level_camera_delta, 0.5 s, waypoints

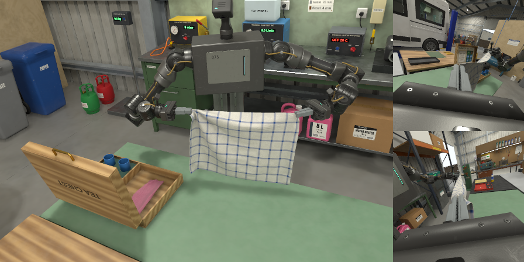R -98 687 1300, 98 -3 -22, -22 0 -98, 2. L 363 687 1190, -94 -3 -33, -33 0 94, 2. Base. Camera 1102, -5 52 85, 100 9 0

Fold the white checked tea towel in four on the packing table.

R500500500500500500498 L500500500500500500498 B500500500
